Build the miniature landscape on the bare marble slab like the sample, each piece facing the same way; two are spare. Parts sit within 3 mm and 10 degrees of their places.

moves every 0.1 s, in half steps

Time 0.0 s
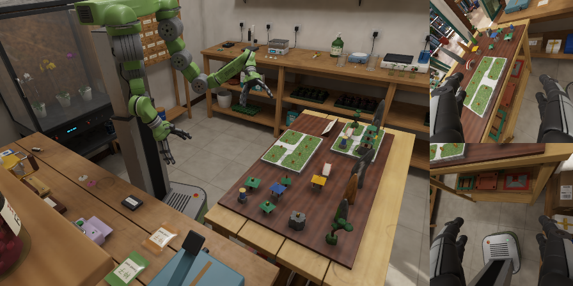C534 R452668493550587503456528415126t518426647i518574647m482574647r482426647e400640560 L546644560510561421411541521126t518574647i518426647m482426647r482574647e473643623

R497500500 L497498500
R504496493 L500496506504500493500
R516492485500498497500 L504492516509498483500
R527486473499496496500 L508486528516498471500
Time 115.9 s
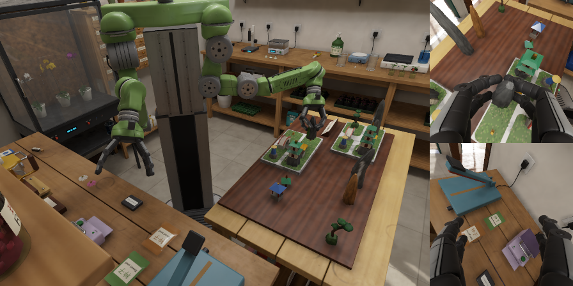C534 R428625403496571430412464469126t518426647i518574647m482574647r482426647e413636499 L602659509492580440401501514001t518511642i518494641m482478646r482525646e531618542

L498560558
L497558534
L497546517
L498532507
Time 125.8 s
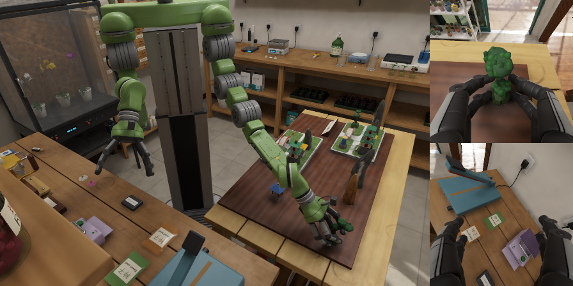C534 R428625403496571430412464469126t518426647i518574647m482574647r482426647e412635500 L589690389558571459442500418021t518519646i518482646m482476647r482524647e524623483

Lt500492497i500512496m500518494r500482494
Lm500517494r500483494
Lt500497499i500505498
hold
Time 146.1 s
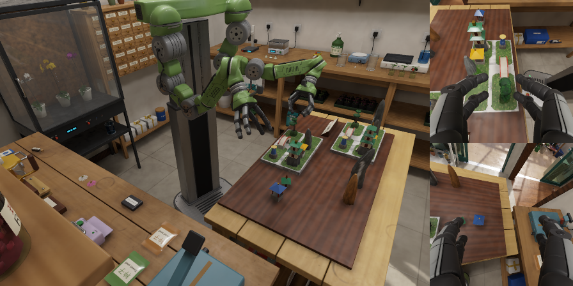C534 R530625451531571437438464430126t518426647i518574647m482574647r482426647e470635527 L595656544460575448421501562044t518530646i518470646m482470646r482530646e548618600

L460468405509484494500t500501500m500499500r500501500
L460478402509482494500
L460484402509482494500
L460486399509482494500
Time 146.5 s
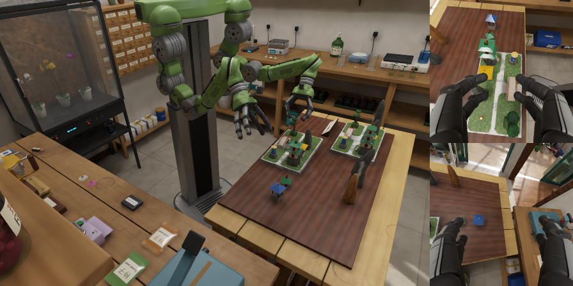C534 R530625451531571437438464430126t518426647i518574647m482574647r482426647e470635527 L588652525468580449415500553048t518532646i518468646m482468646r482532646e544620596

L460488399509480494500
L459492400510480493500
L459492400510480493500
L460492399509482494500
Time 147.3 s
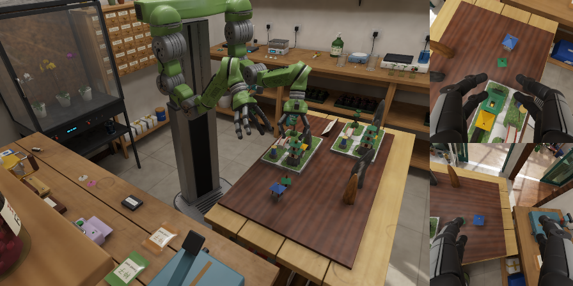C534 R530625451531571437438464430126t518426647i518574647m482574647r482426647e470635527 L571651478488590458403500526048t518532646i518468646m482468646r482532646e545616573

L464544412506486497500
L470562423506488497500
L478578443
L485584462
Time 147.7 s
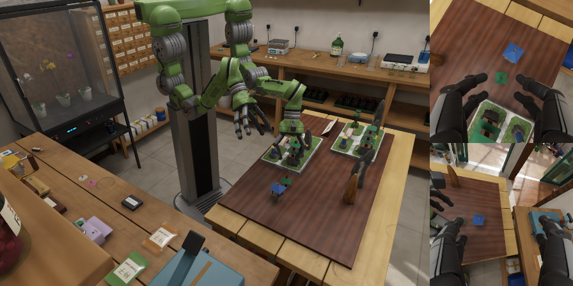C534 R530625451531571437438464430126t518426647i518574647m482574647r482426647e470635527 L565666462492592461402500520048t518532646i518468646m482468646r482532646e544616560

L490580479
L497568491
L500554500
L500538500
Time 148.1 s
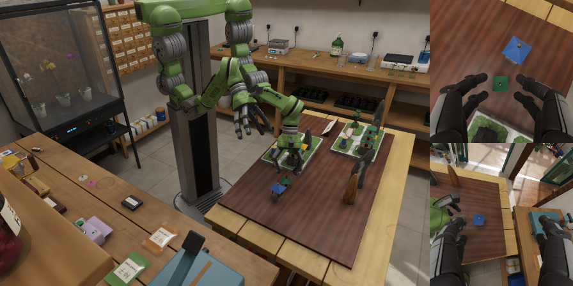C534 R530625451531571437438464430126t518426647i518574647m482574647r482426647e470635527 L565679460492591460402500520048t518532646i518468646m482468646r482532646e544620558

L500520503
L500506503
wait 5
L500500503
hold
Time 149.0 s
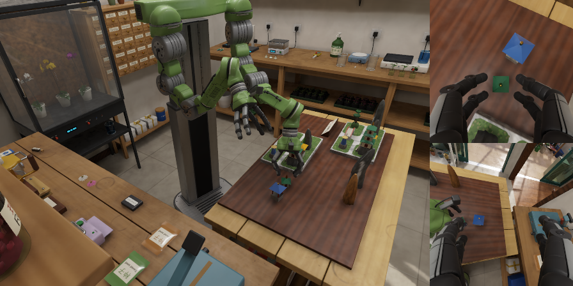C534 R530625451531571437438464430126t518426647i518574647m482574647r482426647e470635527 L565681460492591460402500520048t518532646i518468646m482468646r482532646e544621558

hold
hold
L500512497
L500526492501498501500
L499534487
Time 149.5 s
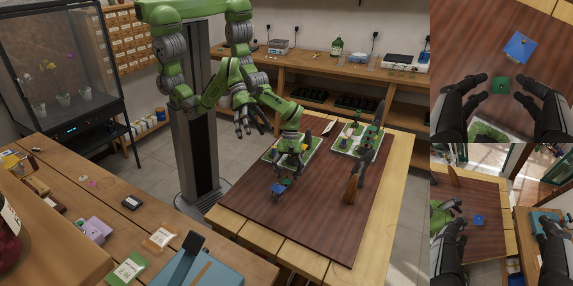C534 R530625451531571437438464430126t518426647i518574647m482574647r482426647e470635527 L565684459492592461402500519048t518532646i518468646m482468646r482532646e544621557

L496534484
L494530489
L496522493t500498500i500502500m500502500r500498500
L497512497t500496500i500505500m500504500r500495500
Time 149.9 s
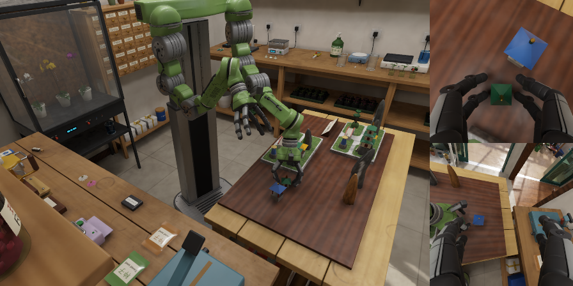C534 R530625451531571437438464430126t518426647i518574647m482574647r482426647e470635527 L564690456492592461402499519048t518532646i518468646m482468646r482532646e545621553

L500504500t500496500m500505500
Lt500496500i500504500m500504500r500495500
Lt500496500i500504500m500504500r500495500
Lt500496500i500504500m500504500r500496500
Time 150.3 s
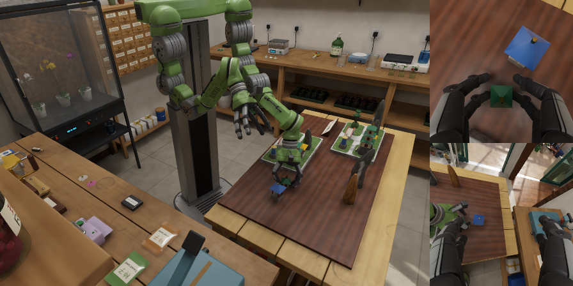C534 R530625451531571437438464430126t518426647i518574647m482574647r482426647e470635527 L564691455492592461402500519037t518527646i518474646m482473646r482525646e545621553

Lt500496500i500504500m500504500r500496500
Lt500496500i500504500m500504500r500496500
Lt500496500i500504500m500504500r500496500
Lt500496500i500504500m500504500r500496500
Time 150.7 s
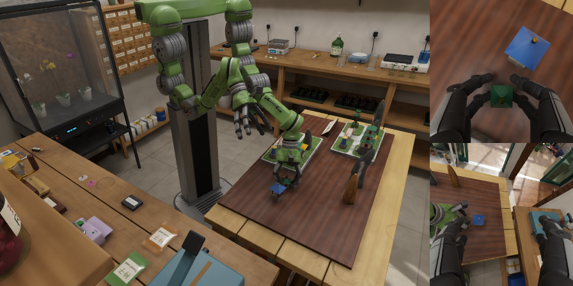C534 R530625451531571437438464430126t518426647i518574647m482574647r482426647e470635527 L565691455492592461402500519027t518521646i518478646m482478646r482521646e545621553

Lt500496500i500504500m500504500r500496500
Lt500496500i500504500m500504500r500495500
Lt500496500i500504500m500501500r500500501
Lt500496500i500504500m500499500r500501500
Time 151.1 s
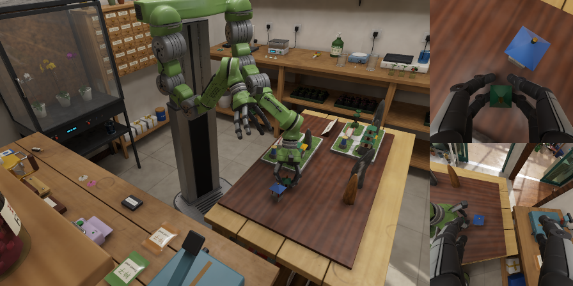C534 R530625451531571437438464430126t518426647i518574647m482574647r482426647e470635527 L565691455492592461402500519017t518516646i518483646m482481647r482518647e545621553

Lt500496500i500504500
Lt500496500i500504500
Lt500496500i500504500
Lt501500500i500501500m500502500r500498499
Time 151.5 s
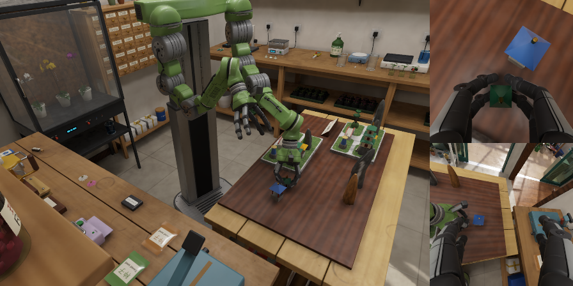C534 R530625451531571437438464430126t518426647i518574647m482574647r482426647e470635527 L565691455492592461402500519006t518511646i518488646m482480647r482519647e545621553

Lt500497499i500505498m500508498r500492498
Lt500494497i500510496m500513496r500486496
Lt500492497i500512495m500514495r500485495
Li500508497
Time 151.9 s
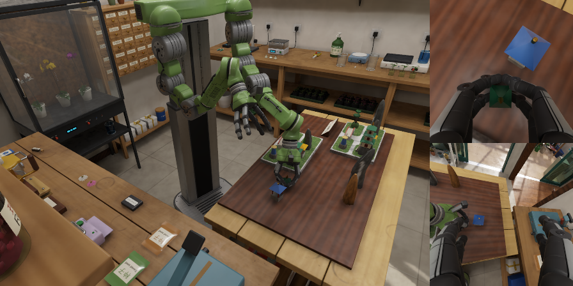C534 R530625451531571437438464430126t518426647i518574647m482574647r482426647e470635527 L565691455492592461402500519000t518507645i518493644m482481647r482517647e545621553

Lt500500501i500499500m500508498r500493498
Lt500502501i500497501m500505499r500495499
Li500498501
Lt500500499i500501500m500508498r500493498
Lt500496497i500506497m500513495r500487495
Lt500495497i500508496m500514494r500486494
Li500507497m500514495
Lt500502501i500498501m500505498r500495498
Lm500505499
L499494501
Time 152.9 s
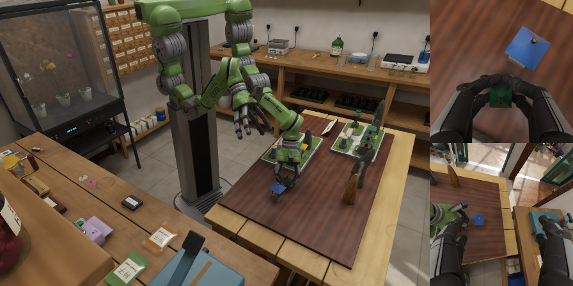C534 R530625451531571437438464430126t518426647i518574647m482574647r482426647e470635527 L565691455492592461402500519000t518509645i518493644m482481647r482517646e545621553

L499488501t500497499i500503499m500510497r500490497
L499478504t500494498i500508497m500514495r500486495
L500464506500502500500t500495498m500514495
L503438509500508500500t500499500i500502499m500510497r500490497
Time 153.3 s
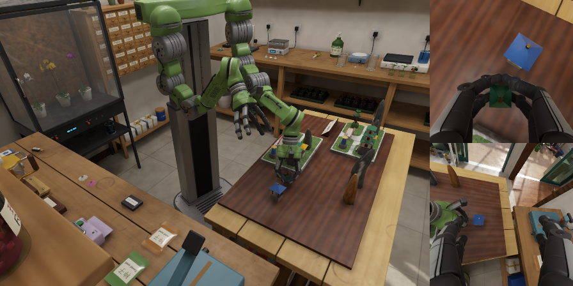C534 R530625451531571437438464430126t518426647i518574647m482574647r482426647e470635527 L565685456492592461402500520000t518507644i518494644m482482646r482517646e545620553

L505418517500516500500t500502501i500497501m500505499r500495499
L512408533500522500500
L521410550500526500500m500505498
L527416563500526500500t500497498i500504498m500510496r500490496
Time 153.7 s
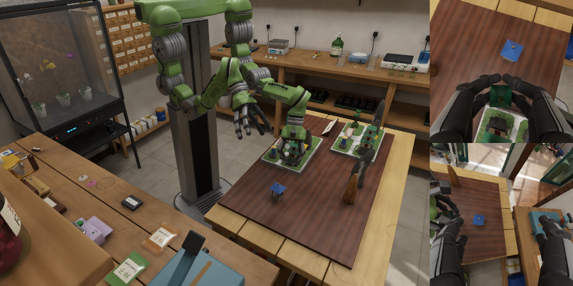C534 R530625451531571437438465430126t518426647i518574647m482574647r482426647e470635527 L568666463486591462407501536000t518508645i518492645m482481647r482517647e546616558

L532426573501526501500t500494497i500508496m500514494r500486494
L532436575503526500500t500495498m500514495
L532446575503526500500t500499500i500502499m500509497r500490497
L527460568501520501500t500502501i500498501m500505499r500495499
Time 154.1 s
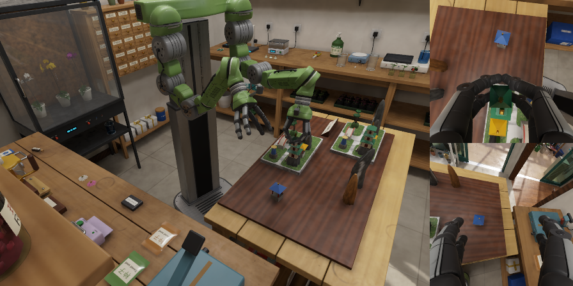C534 R530625451531571437438464430126t518426647i518574647m482574647r482426647e470635527 L574653479479591465415501552000t518507645i518494644m482482646r482517646e549612566

L523474558501516501500t500502501
L516496543503512500500
L510510527503508500500t500498499i500504499m500510497r500490497
L503510514t500494498i500508497m500514495r500486495
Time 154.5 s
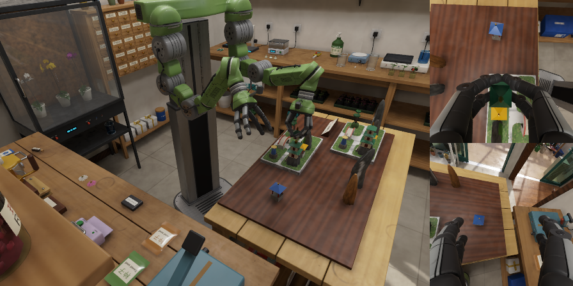C534 R530625451531571437438464430126t518426647i518574647m482574647r482426647e470635527 L577653487477592467418500558000t518508645i518493644m482481647r482517647e550611571

hold
Lt500498499i500502499m500510496r500490496
Lt500502500i500497501m500505498r500495498
hold
hold
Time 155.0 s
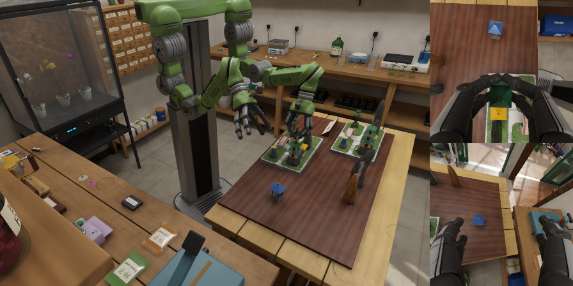C534 R530625451531571437438464430126t518426647i518574647m482574647r482426647e470635527 L577653487477592468419500558000t518508645i518493645m482481646r482517647e550612571

Lt500497499i500504498m500511497r500490496
Lt500494498i500508496m500514495r500486495
Lt500495498
Lt500501500i500501500m500507498r500493498
Lt500502501i500498501m500505499r500495499
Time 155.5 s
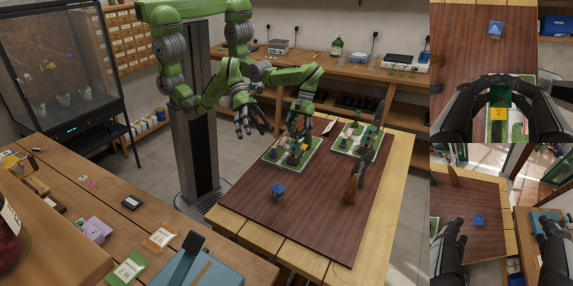C534 R530625451531571437438464430126t518426647i518574647m482574647r482426647e470635527 L577653487477592468419500558000t518508645i518494644m482481646r482517647e550612571

hold
Lt500499499i500501499m500508497r500492497
Lt500495498i500507497m500514495r500486495
Lt500495498
hold
Lt500502501i500498502m500505499r500495499
hold
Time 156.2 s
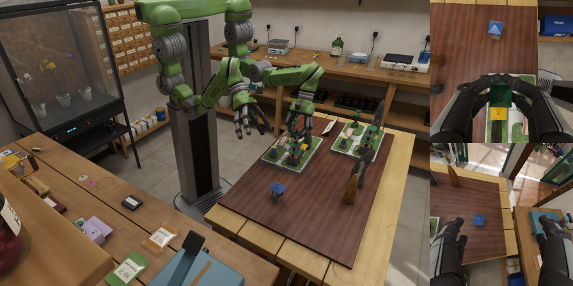C534 R530625451531571437438464430126t518426647i518574647m482574647r482426647e470635527 L577653487477592468419500558000t518507645i518494644m482481646r482517647e550612571

Lr500495498
L499500501499500501500t500498499i500502499m500509497r500491497
L500502500496500501500t500495498i500507496m500514495r500486495
L500504500494502503500t500495498i500508496r500486495
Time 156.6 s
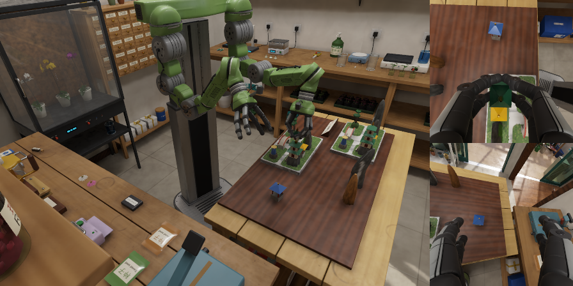C534 R530625451531571437438464430126t518426647i518574647m482574647r482426647e470635527 L577654487476591467419500558000t518507645i518494644m482481647r482517647e550612571

L500506500t500496498m500514495
L499508501t500502501i500498501m500505499r500495499
L499510501m500505498r500495498
L499510501
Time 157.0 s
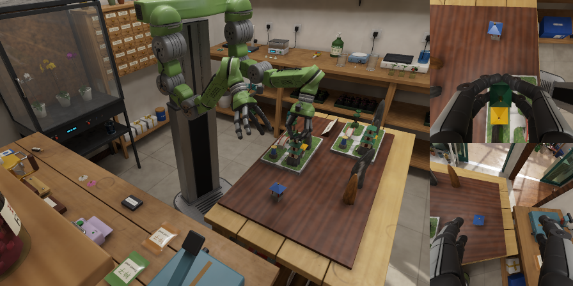C534 R530625451531571437438464430126t518426647i518574647m482574647r482426647e470635527 L577656487475590465419500559000t518508645i518493645m482481647r482517647e550613571

L499510501t500499499i500502499m500508497r500492497
L499510501t500495498i500507497m500513496r500487495
L497510503t500495497i500508496m500514495r500486494
L499508501r500486495
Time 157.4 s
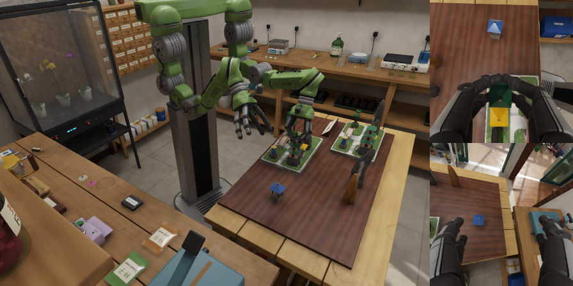C534 R530625451531571437438464430126t518426647i518574647m482574647r482426647e470635527 L577659487475590465419500559000t518507644i518495644m482481646r482516646e550614572

L499504501t500502501i500497501m500505499r500495499
Lt500502501i500497501
hold
Lt500499499i500502499m500508497r500492497
Lt500495498i500507497m500513495r500487495
Lt500494498i500508497m500514495r500486495
hold
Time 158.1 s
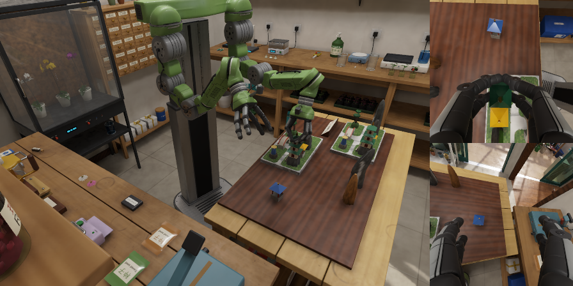C534 R530625451531571437438464430126t518426647i518574647m482574647r482426647e470635527 L577659487475590465419500559000t518507645i518494644m482481646r482517646e550615572

Lt500502501i500498501m500505499r500495499
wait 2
Lt500498499i500502499m500509497r500492497
L497500500t500495498i500507497m500514495r500487495
Lt500495498i500507497r500486495
Lr500488495
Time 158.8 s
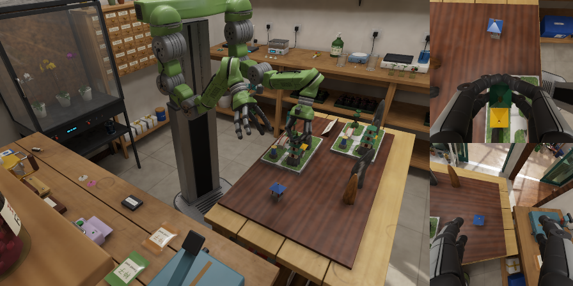C534 R530625451531571437438464430126t518426647i518574647m482574647r482426647e470635527 L577659486475590465419500559000t518507645i518494644m482481646r482517646e550615572

Lt500502501i500498501m500505499r500495499
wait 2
Lt500498499i500502499m500509497r500492497
Lt500495497i500507497m500514495r500487495
Lt500494497r500486495
Lt500496498i500506497m500514495
Lt500502501i500498501m500505499r500495499
hold
Li500498501
Lt500498499i500502499m500509497r500492497
Lt500495498i500507497m500514495r500487495
Lt500495498i500507497r500486495
Lt500497499i500504498m500512496r500489496
Lt500502501i500497501m500505499r500495499
hold
Lt500501500i500499500m500506498r500495498
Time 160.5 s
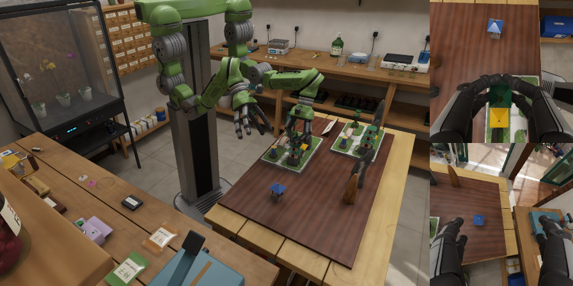C534 R530625451531571437438464430126t518426647i518574647m482574647r482426647e470635527 L577659486475590465419500559000t518508645i518493645m482481647r482517647e550615572

Lt500497498i500504498m500511496r500490496
Lt500500499i500501499m500508497r500493497
Lt500511501i500490501m500499499r500502499
Lt500521502i500478503m500489500r500512500
Lt500521501i500476502m500487500r500514500
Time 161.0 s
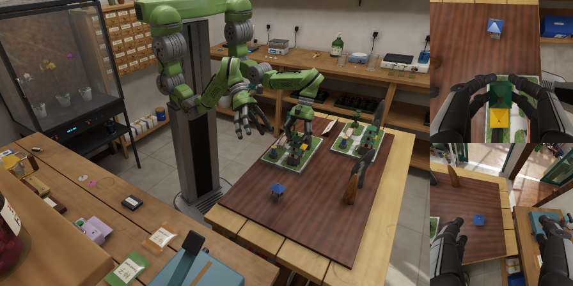C534 R530625451531571437438464430126t518426647i518574647m482574647r482426647e470635527 L577659486475590465419500559027t518523646i518480646m482476646r482523646e550615572

Li500484501m500489500r500513500
Lt500506500i500492500r500506500
Lm500498500
hold
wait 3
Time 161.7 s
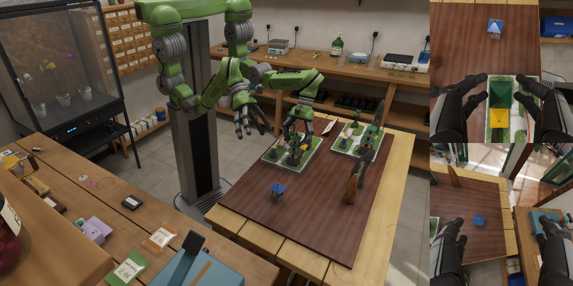C534 R530625451531571437438464430126t518426647i518574647m482574647r482426647e470635527 L577659486475590465419500559048t518532646i518468646m482468646r482532646e550615572

L500490506e500502500
L504480510e501498501
L507470513e504492501
L508458514499496501500t500503500i500497500m500497500r500504500
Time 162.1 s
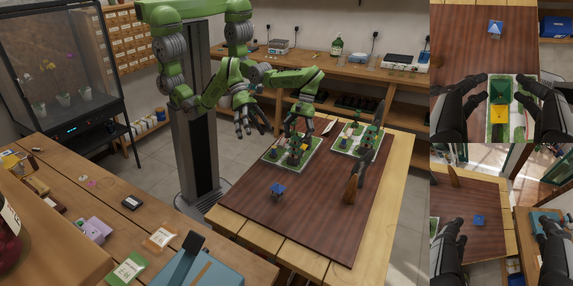C534 R530625451531571437438464430126t518426647i518574647m482574647r482426647e470635527 L578655488475590465419500559048t518532646i518468646m482468646r482532646e551614572

L511436520497482503500t500508500i500492500m500492500r500509500
L517420520493468504500i500492500e497488520
L538436499489456506500
L561468474489450506500
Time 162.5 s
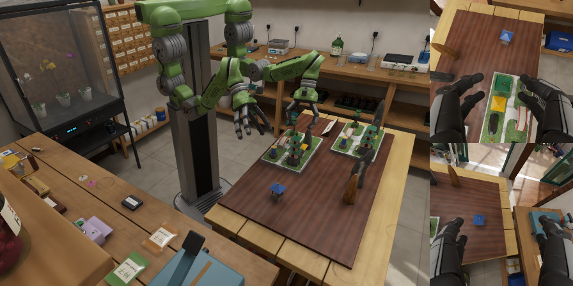C534 R530625451531571437438464430126t518426647i518574647m482574647r482426647e470636527 L582643490480588457410501544062t518539646i518461646m482461646r482539646e551612576

L574494456487448504500
L576514451486448503500
L571522453484448501500
L569524453484446498500
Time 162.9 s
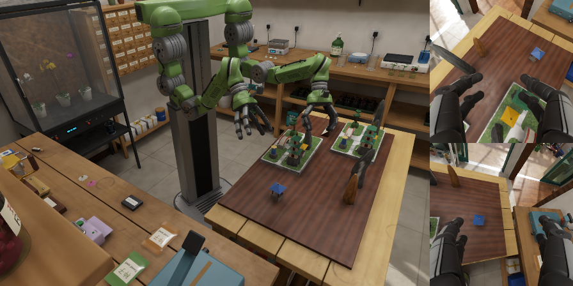C534 R530625451531571437438464430126t518426647i518574647m482574647r482426647e470635527 L598642481495583445400499507064t518540646i518460646m482460646r482540646e554614573

L566524456485446496500
L566528456485446496500
L564534454485446493500
L564540451486446491500
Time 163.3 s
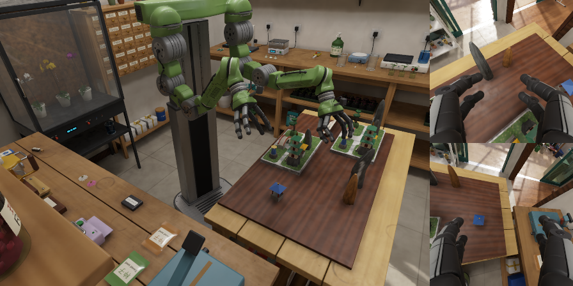C534 R530625451531571437438464430126t518426647i518574647m482574647r482426647e470635527 L616649470523576440407499463064t518540646i518460646m482460646r482540646e556617568

L561548454486448491500
L556556460487452490500
L539558468490460490500
L524554479492468491500
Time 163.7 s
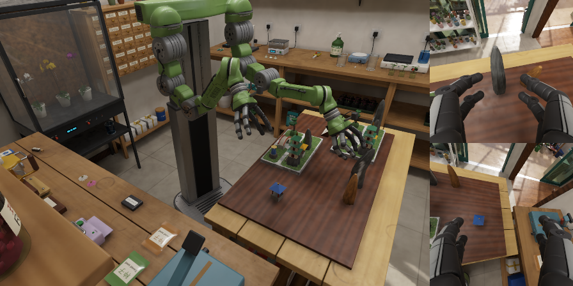C534 R530625451531571437438464430126t518426647i518574647m482574647r482426647e470635527 L629660461547570446425499433064t518540646i518460646m482460646r482540646e557619560

L510544490494478494500
L503532497497486494500
L497516500499492496500
hold
